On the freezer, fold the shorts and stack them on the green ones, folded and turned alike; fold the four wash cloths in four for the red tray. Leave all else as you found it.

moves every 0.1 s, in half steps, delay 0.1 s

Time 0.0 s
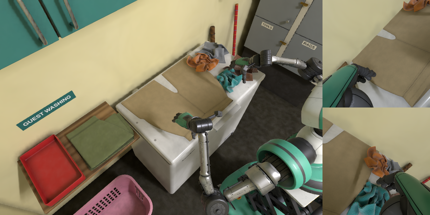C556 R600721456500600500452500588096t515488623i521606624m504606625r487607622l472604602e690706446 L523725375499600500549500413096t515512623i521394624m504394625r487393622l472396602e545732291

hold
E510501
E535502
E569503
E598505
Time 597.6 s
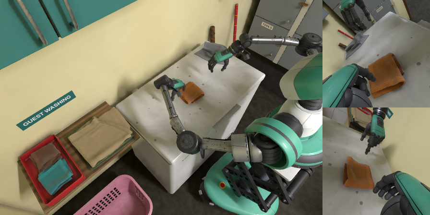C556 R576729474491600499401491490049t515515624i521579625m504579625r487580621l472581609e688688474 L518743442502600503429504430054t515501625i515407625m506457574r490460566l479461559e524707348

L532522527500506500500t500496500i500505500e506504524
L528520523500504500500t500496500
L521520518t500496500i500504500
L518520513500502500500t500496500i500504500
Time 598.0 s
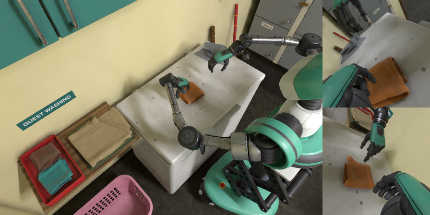C556 R576729474491600499401491490049t515515624i521579625m504579625r487580621l472581609e688689474 L524747447503600502427504432048t515497625i515412626m506456575r490460566l479461560e525709353

L514522509t500496500i500504500r500500501
L508522506t500497500
L505522504t500497500
L505522504t500490500i500511500m500500498r500500499l500500499
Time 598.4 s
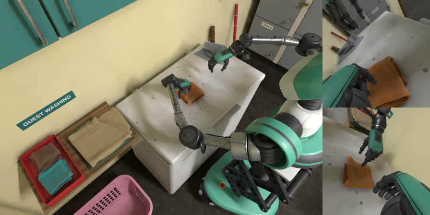C556 R576729474491600499401491490049t515515624i521579625m504579625r487580621l472581609e688689474 L526752449503600502426503433042t515493625i515415626m506456575r490460566l479461560e527711354

L507522504t500500499i500501500m500500499r500500499
L506522502t500494500i500506500
L503524503t500503500i500495500m500500501
L502524501i500496500r500500501l500500501
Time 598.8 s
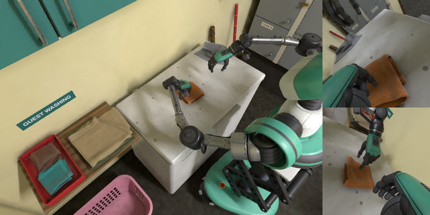C556 R576729474491600499401491490049t515515624i521579625m504579625r487580621l472581609e688689474 L527757450503600502426504433034t515487625i515421626m506456574r490460565l478461559e528713355

L500518500
L500508500
hold
Li500498500
hold
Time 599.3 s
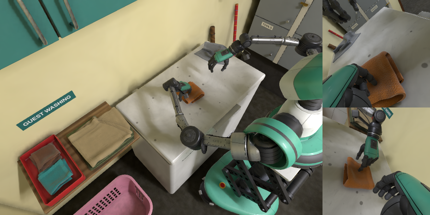C556 R576729474491600499401491490049t515515624i521579625m504579625r487580621l472581609e688689474 L527760450503600502426504433039t515490625i515417626m506456574r490460566l478461560e528714355

L496500489
L488500474
L481500460
L479500456
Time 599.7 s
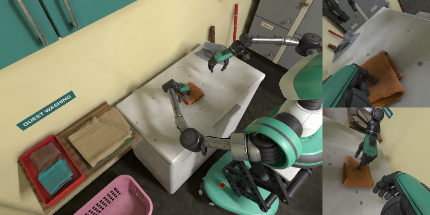C556 R576729474491600499401491490049t515515624i521579625m504579625r487580621l472581609e688689474 L525760445502600503426504433041t515491625i515414626m506456574r490460566l478461560e527714350

L479502456i500501499
L479500456i500502499
L479500456e490492463
L479500456i500502500e490490463
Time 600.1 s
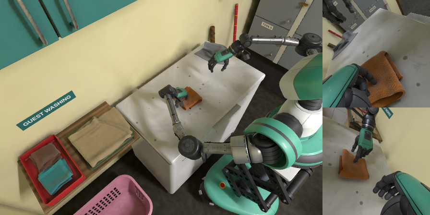C556 R576729474491600499401491490049t515515624i521579625m504579625r487580621l472581609e688689474 L520760436502600503426504433040t515491625i515415625m506456574r490460566l478461560e525714342

L479500456
L478500455i500502501
L478500455
L478500455
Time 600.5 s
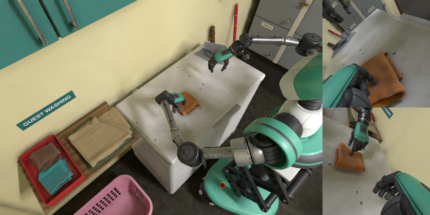C556 R576729474491600499401491490049t515515624i521579625m504579625r487580621l472581609e688689474 L516760426502600503426504433040t515491625i515415625m506456574r490460566l478461560e523712334

L478500455
L479500454
L480502452
L480502452
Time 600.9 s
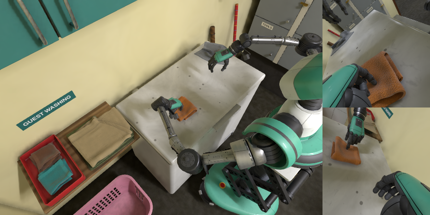C556 R576729474491600499401491490049t515515624i521579625m504579625r487580621l472581609e688689474 L511760416502600503426504433040t515491625i515416625m506456574r490460566l478461560e523711325

L479500451
L479500451498500499500
L477500452
L477502452
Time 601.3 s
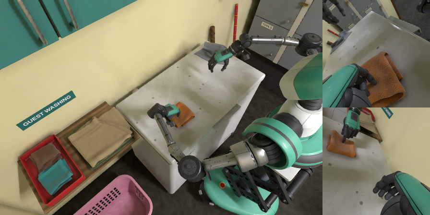C556 R576729474491600499401491490049t515515624i521579625m504579625r487580621l472581609e688689474 L507760406503600503426504433040t515491625i515416625m506456574r490460566l478461560e523709318

L479500454i501502500
L478500455
L475500455e501482474
L475502455
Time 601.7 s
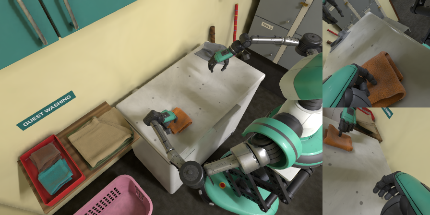C556 R576729474491600499401491490049t515515624i521579625m504579625r487580621l472581609e688689474 L502760396503600502426504433039t515491625i515416625m506456574r490460566l478461560e524706311

L474500460i500501500
L474500463
L473502464
L473502464
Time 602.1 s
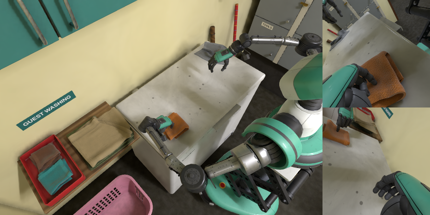C556 R576729474491600499401491490049t515515624i521579625m504579625r487580621l472581609e688689474 L496760387503600503426504433039t515491625i515416625m506456574r490460566l478461560e524704308

L471500466
L472500468
L472502468i500501500
L470502470
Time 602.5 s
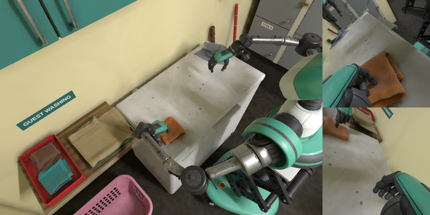C556 R576729474491600499401491490049t515515624i521579625m504579625r487580621l472581609e688689474 L490760380503600503426504433039t515491625i515416625m506456574r490460566l478461560e524703306

L470500470i500501500
L469500471
L469500471
L469502474i500501500
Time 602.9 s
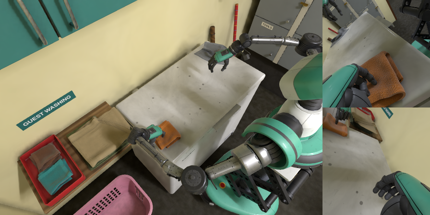C556 R576729474491600499401491490049t515515624i521579625m504579625r487580621l472581609e688689474 L484760374503600503426504433040t515491625i515416625m506456574r490460566l478461560e524703307

L476502482
L489500491
L497500497i500501500
hold
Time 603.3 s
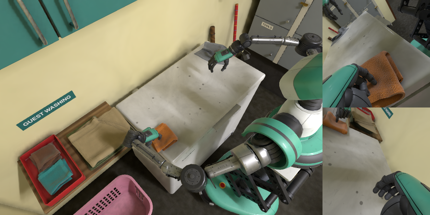C556 R576729474491600499401491490049t515515624i521579625m504579625r487580621l472581609e688689474 L480760372503600502426504433040t515491625i515415625m506456574r490460566l478461560e524703308

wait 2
L502500501 B500501500
L505500504 B500503500
L506502502 B500504499
L506502502 B500505499
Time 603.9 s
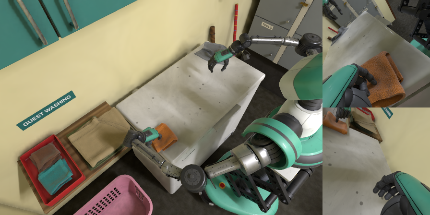C556 R576729474491600499401491491049t515515624i521579625m504579625r487580621l472581609e687689473 L481760372503600502426504433039t515491625i515416625m506456574r490460566l478461560e523703307

L509500505 B500506499
L510500506 B499508498
L512502507500498500500 B499509498
L515500507 B500510498
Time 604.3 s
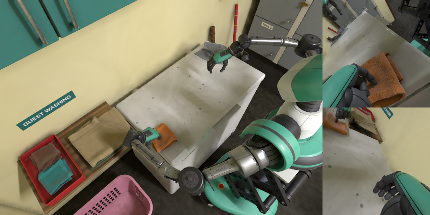C556 R574729472491600499401491491049t515515624i521579625m504579625r487580621l472581609e685689471 L481760372503600502426504433039t515491625i515416625m506456574r490460566l478461560e521703305

L515500507 B500510498
L517502511 B499511497
L518502512 B499513497
L520500511500498500500 B500514497
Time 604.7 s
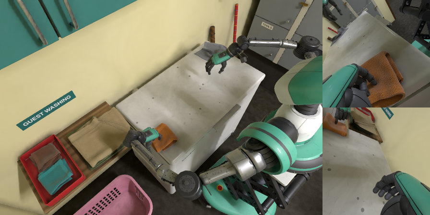C556 R571729469491600499401491492049t515515624i521579625m504579625r487580621l472581609e683689467 L481760372503600502426504433039t515491625i515417625m506456574r490460566l478461560e517703301

L520500511 B500514497
L520500514i500499500 B499515497
L523500516500498500500e501490493 B499516497
L524500514 B499516497
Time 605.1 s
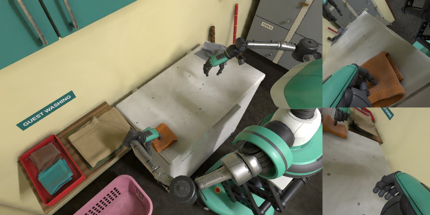C556 R567729465491600499401491493049t515515624i521579625m504579625r487580621l472581609e679689463 L481760372503600502426504433039t515491625i515416625m506456574r490460566l478461560e512702296

L524500512 B500516497
L524502514 B500516497
L523500516500498500500 B499517497
L525500517 B499517496
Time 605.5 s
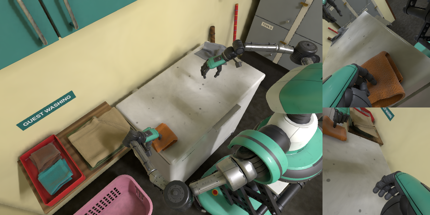C556 R563729462491600499401491494049t515515624i521579625m504579625r487580621l472581609e675689458 L481760372503600502426504433040t515491625i515416625m506456574r490460566l478461560e507701291

L526500513500498500500 B499517496
L525502514 B499517496
L525500517i500500501 B499517497
L525500517500498500500 B500517497
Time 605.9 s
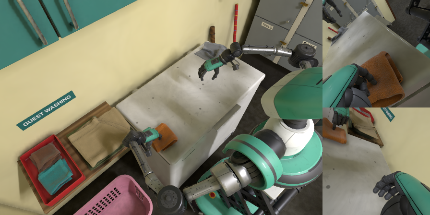C556 R559729457491600500401491495049t515515624i521579625m504579625r487580621l472581609e670689452 L481760372503600502426504433039t515491625i515416625m506456574r490460566l478461560e501701287

L525500514 B500516497
L523500513 B499516496
L522500514 B499515497
L522500514500498500500i500499499 B499515497
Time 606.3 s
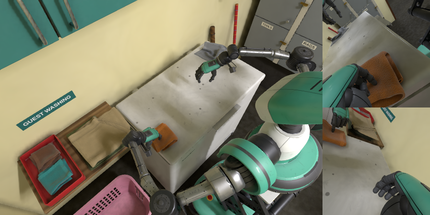C556 R555729453491600500400491496049t515515624i521579625m504579625r487580621l472581609e666689447 L481760372503600502426504433039t515491625i515416626m506456574r490460566l478461560e495701284

L520502513 B500514497
L519502512 B500513497
L517500510 B500512498
L517500510 B499511498
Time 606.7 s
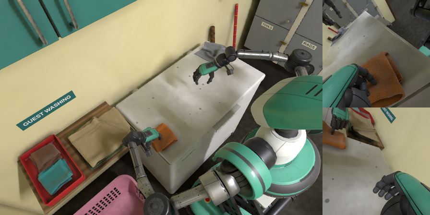C556 R551729450491600500400491496049t515515624i521579625m504579625r487580621l472581609e662689443 L481760372503600502426504433040t515490625i515415625m506456574r490460566l478461560e490702282

L516500509500498500500 B499510498
L514500508 B499510498
L512500507 B500509498
L511500505i501500500 B500507498
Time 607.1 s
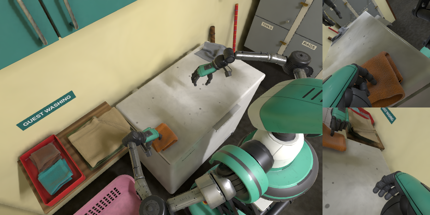C556 R549729448491600500400491497049t515515624i521579625m504579625r487580621l472581609e660689440 L481760372503600502426504433040t515490625i515415625m506456574r490460566l478461560e487702280

L508500506 B500505499
L506500505 B500504499
L506498502 B500503499
L504500501 B500502500
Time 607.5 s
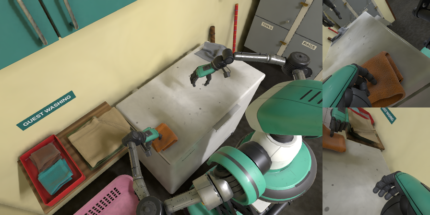C556 R548729447491600500400491497049t515515624i521579625m504579625r487580621l472581609e659689439 L481760372503600502426504433040t515491625i515416625m506456574r490460566l478461560e485702279

Li500500501
hold
hold
Li500501500
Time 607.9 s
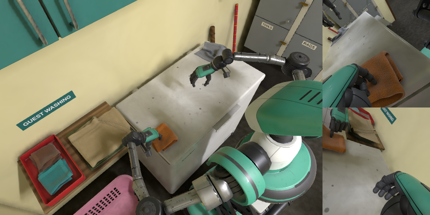C556 R547729447491600500400491497049t515515624i521579625m504579625r487580621l472581609e658689439 L481760372503600502426504433040t515491625i515416626m506456574r490460566l478461560e485702279

hold
hold
L498500499501500498500t500502500i500499500
L493504493506498495500t500503500i500498500
L487508488511496488500t500504500i500496500
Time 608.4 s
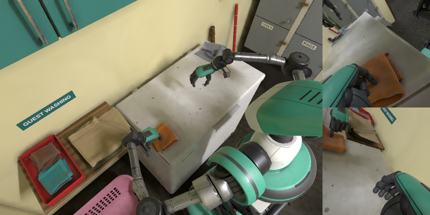C556 R547729447491600500400491497049t515515624i521579625m504579625r487580621l472581609e659689439 L480760371505600504426507433042t515492625i515414626m506456574r490460566l478461560e485702278

L483510485515494483500t500504500i500495500
L485510487517494483500t500504500i500495500
L488510486516496485500t500504500i500496500
L491512489516496485500t500503500i500497499
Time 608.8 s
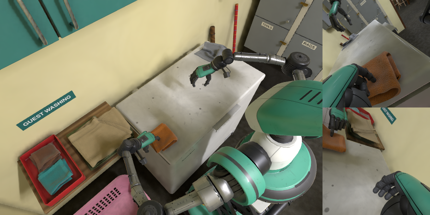C556 R547729447491600500400491497049t515515624i521579625m504579625r487580621l472581609e659689439 L478762369517597516430524432050t515497625i515406626m506456574r490460566l478461560e486702275

L493512493516494485500
L493512493517494483500i500501500
L494512491517496483500
L496512492517496483500t500501500
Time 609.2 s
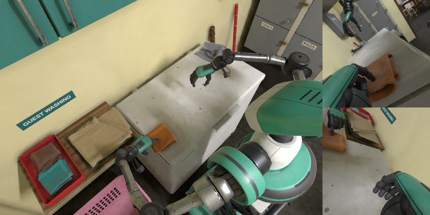C556 R547729447491600500400491497049t515515624i521579625m504579625r487580621l472581609e659689439 L477764368528591530437541434053t515498625i515405625m506456574r490460566l478461560e487704274

L496512495517496483500
L496512495517494483500t500501500i500502501
L499512494520494483500t500501500i500503501
L496512495519496484500
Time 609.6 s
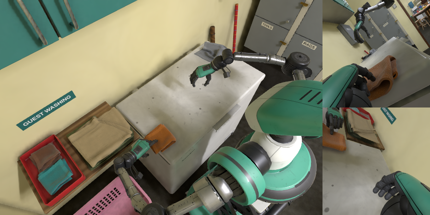C556 R547729447491600500400491497049t515515624i521579625m504579625r487580621l472581609e659689439 L476766367538582543446557439054t515499625i515405625m506456574r490460566l478461560e489709274

L500508497511498488500
Li500503500
hold
Li500503500
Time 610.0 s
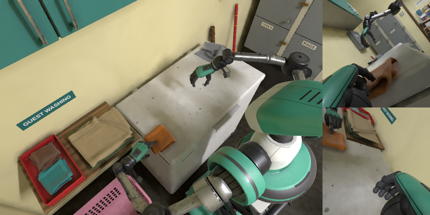C556 R547729447491600500400491497049t515515624i521579625m504579625r487580621l472581609e659689439 L476767367542577548449563441053t515500625i515407625m506456574r490460566l478461560e490711275

hold
hold
L500494500e504504495
L502488501e505504494
L503488502e505502494
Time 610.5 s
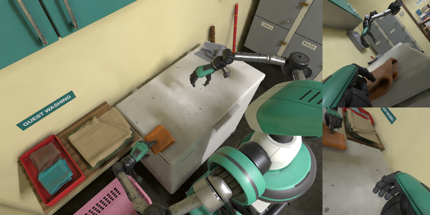C556 R547729447491600500400491497049t515515624i521579625m504579625r487580621l472581609e658689439 L477766367542578547449563441053t515500625i515408625m506456574r490460566l478461560e490712274

L503490502e504502495
L506496505i500499500e504506498
L508498506e504508498
L509498509i500498500e506508499
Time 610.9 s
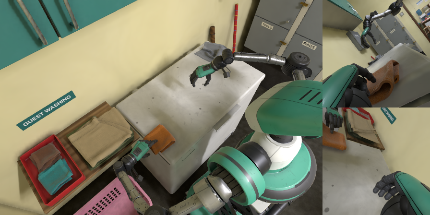C556 R547729447491600500400491497049t515515624i521579625m504579625r487580621l472581609e658689439 L478765368541578547449563441053t515500625i515408626m506456574r490460566l478461560e491713274

L510502507e506510499
L506504505e506512502
L505510504e506514502
L502510501e506514502
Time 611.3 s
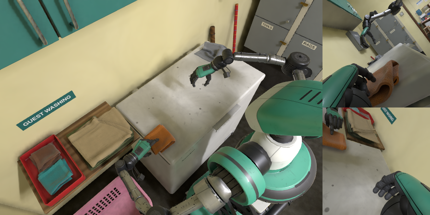C556 R547729447491600500400491497049t515515624i521579625m504579625r487580621l472581609e659689439 L479766369541578547449563441053t515500625i515407626m506456574r490460566l478461560e492715274

L502510501e506516502
L498504499e506512502
L496502495e506508499
L493500493i500501500e506508499
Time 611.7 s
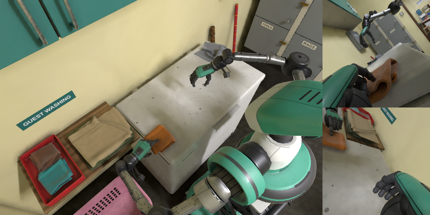C556 R547729447491600500400491497049t515515624i521579625m504579625r487580621l472581609e659689439 L479767369541578548449563441054t515500625i515405625m506456574r490460566l478461560e493718274

L488500489i500502500e504508501
L482500487e503506502
L482500487e503506502
Li500502500
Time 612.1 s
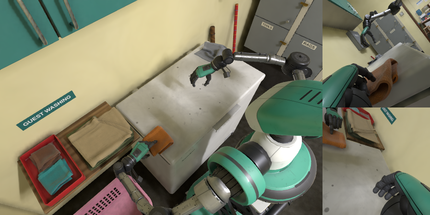C556 R547729447491600500400491497049t515515624i521579625m504579625r487580621l472581609e659689439 L476767366542578547449563441054t515500625i515406625m506456574r490460566l478461560e494720274

L498500496
hold
hold
L502500501503500500500t500499500i500504501
L502498504505500496500t500496500i500507501r500500499l501500499
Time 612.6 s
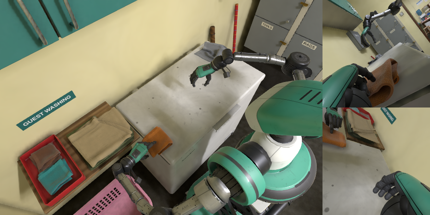C556 R547729447491600500400491497049t515515624i521579625m504579625r487580621l472581609e658689439 L475767366542577548449564442053t515499625i515407625m506456574r490460566l478461560e494720274

L504498505506500495500t500481500i501521500m500500498r500500498l501500498
L504498505505500496500t500497500i500504500m500501500r500499500l501500500e508516506
L503500502502500497500t500498500i500501500m500500501r500500501e509518504
L503500502502500497500t501492499i501510499m500500499r500500499l500500499e509516504
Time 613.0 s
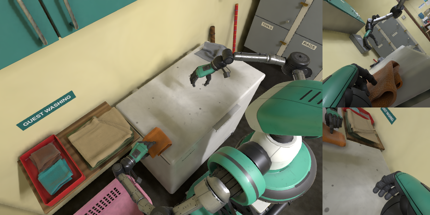C556 R547729447491600500400491497049t515515624i521579625m504579625r487580621l472581609e658689439 L476767367544574551451567444041t515491625i515414626m506457574r490460566l479461560e496723276

L504498505502500497500t501474496i502526496m500500497r500500497l500500498
L504496505504500498500t502471494i503530494l500500497
Lt499502500i499501500m500500502r500500502l500500501
L504504501t499515503i499491502r500500502
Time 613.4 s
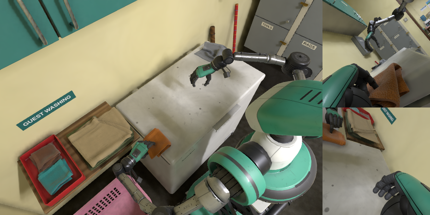C556 R548729447491600500400491497049t515515624i521579625m504579625r487580621l472581609e659689439 L477765368545572553453570446009t516468621i516431624m506457572r490460564l479461557e496724276

L503504502i499488502r500500502
L504498505t499505501i499496501l500500501
L504496505
L503494502499500502500t500496500i500502500
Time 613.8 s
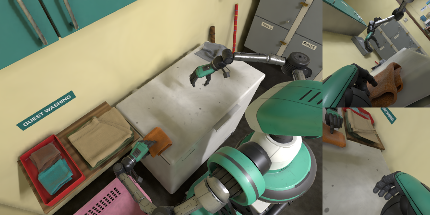C556 R547729447491600500400491497049t515515624i521579625m504579625r487580621l472581609e658689439 L477765368546572553453570446030t515483625i514420626m506457575r490460566l479461559e496724276

L503494502i501505500
L503496502497500500500t501490498i502510498m500500499
L503496502497500500500t502474493i503526494m500500497r500500498l500500498
L503496502498500503500t504460484i505539485r500500497l501500497
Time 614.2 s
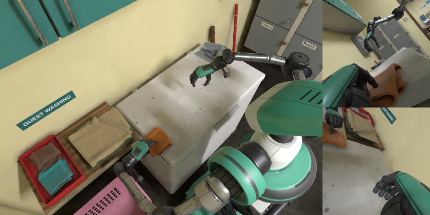C556 R547729447491600500400491497049t515515624i521579625m504579625r487580621l472581609e659689439 L478764369545573551452568445012t516470623i516431624m506457573r490460565l479461559e496724275

L502496501t504463483i505537483m500500497
L502498501t503472486i505532484m500500497r500500497l501499497
L502500501497500500500m500500497r500500497
L500500503496500502500t503473486i505533483m500500497l500500498
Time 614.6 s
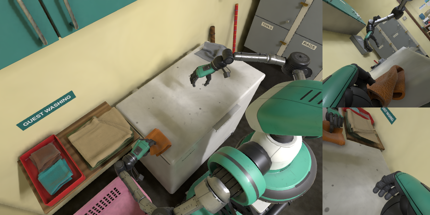C556 R547729447491600500400491497049t515515624i521579625m504579625r487580621l472581609e659689439 L479763370544574551451567444000t516458620i516438623m506456569r490460561l479460555e496723275

L502500504496500502500t504471484i506534481m500500497r500500497l500500498
L505500504498500503500i506535481m500500497l500500498
L505500504498500503500t505470484i507536481m500500497r500499497l500499498
L504500505496500502500t504470483m500500497l500499498
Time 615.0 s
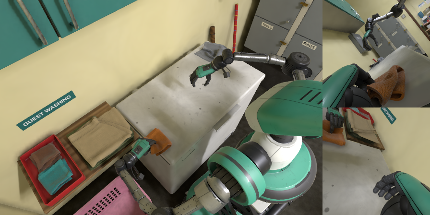C556 R547729447491600500400491497049t515515624i521579625m504579625r487580621l472581609e658689439 L479763370543576549450565443000t516458620i516438624m506456566r491460558l479460553e495722274

L502500504t504469483i507537480m500500497
L502500501498500503500t505469482i508538479m500499498r499499499l500499499
L502500501t505468482l500499499
Lr499499499
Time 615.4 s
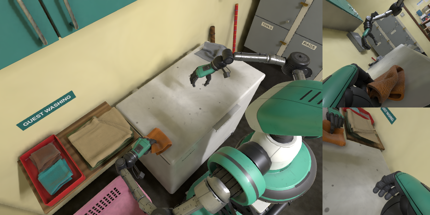C556 R547729447491600500400491497049t515515624i521579625m504579625r487580621l472581609e659689439 L479763371541578548449563442000t516457621i515438624m506455563r490459557l478458551e495721274

L502500501r500498499
Li508539478
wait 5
L499486502495500504500
L498470503491498506500
